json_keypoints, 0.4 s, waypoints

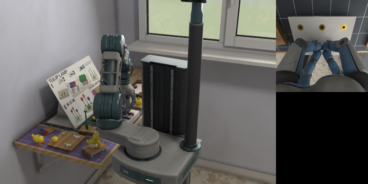R -301 -307 75, 0 0 -100, -76 64 0, 11, tips 0 -15 157, 15 0 156, 0 15 157, -15 0 156. Base. Camera 1116 592 967, -78 -45 -42, -49 87 -2
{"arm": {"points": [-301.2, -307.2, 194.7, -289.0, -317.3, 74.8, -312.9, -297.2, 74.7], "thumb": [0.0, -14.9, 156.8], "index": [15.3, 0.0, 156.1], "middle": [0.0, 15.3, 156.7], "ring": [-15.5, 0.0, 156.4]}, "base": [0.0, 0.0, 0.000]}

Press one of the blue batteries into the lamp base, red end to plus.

{"arm": {"points": [-302.5, -307.2, 184.9, -294.3, -314.1, 65.0, -310.3, -300.6, 64.9], "thumb": [0.0, 7.6, 142.4], "index": [-16.2, 0.0, 133.6], "middle": [0.0, -17.2, 133.2], "ring": [16.5, 0.0, 133.4]}}
